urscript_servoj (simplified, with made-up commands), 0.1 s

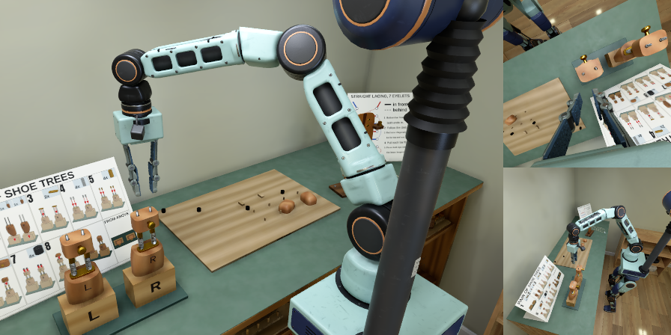R joints -1 36 45 77 -24 77 -126, 510 268 309, -2 1 -100, 15 99 1, 27. Torso joints 438. Base. Camera -309 594 811, 69 -55 -47, -61 -79 3
servoj([-0.0127, 0.6302, 0.7801, 1.3469, -0.4160, 1.3465, -2.2008])
rq_move(205)
set_torso([0.438])
set_base([0.000, 0.000, 0.0000])

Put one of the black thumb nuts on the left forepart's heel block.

servoj([-0.0166, 0.6994, 0.7027, 1.2567, -0.3939, 1.3550, -2.0419])
rq_move(209)
set_base([0.000, 0.000, 0.0001])
